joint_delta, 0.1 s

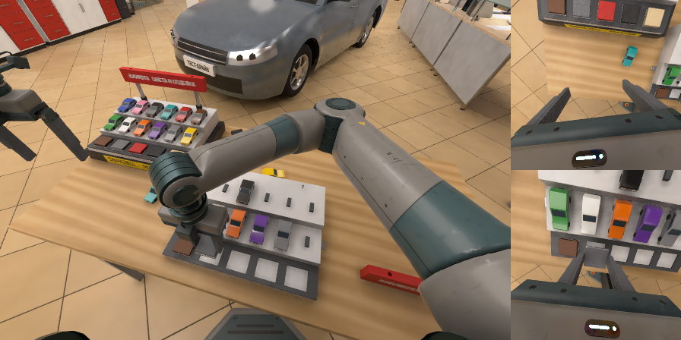R joints 84 -5 -91 120 84 -93 139, 331 125 93, 0 -1 -100, -25 -97 1, 55. L joints 98 76 -82 105 96 -104 29, 505 521 238, 0 0 -100, 0 -100 0, 128. Torso joints 673. Base. Head 0 48. Camera 133 5 597, 67 0 -75, 0 -100 0

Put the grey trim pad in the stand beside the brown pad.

R462502454487441524491490 L500500500500500500499500 B500500500 E499500
